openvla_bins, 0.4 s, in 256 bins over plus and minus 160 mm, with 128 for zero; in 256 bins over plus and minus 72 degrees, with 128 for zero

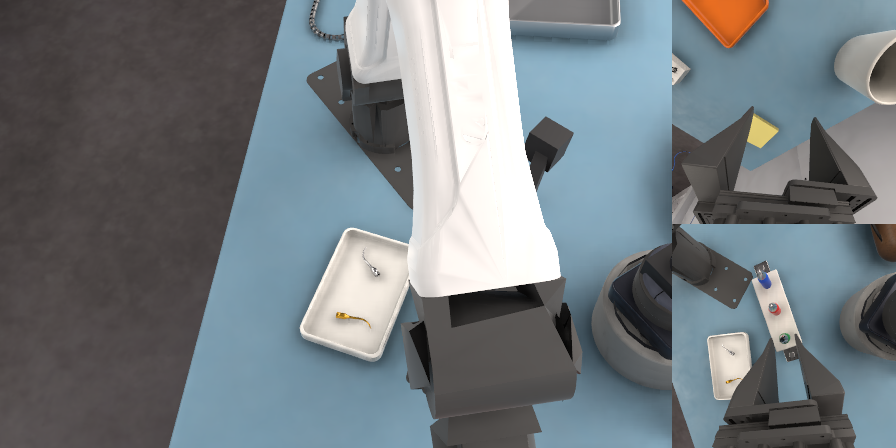R 122 34 646, 21 5 98, 95 23 -22, 28. L 63 418 333, 11 55 83, 52 68 -52, 75. Camera 1470, -7 -55 -83

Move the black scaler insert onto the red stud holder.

124 125 127 132 171 195 95 128 128 128 128 128 128 255
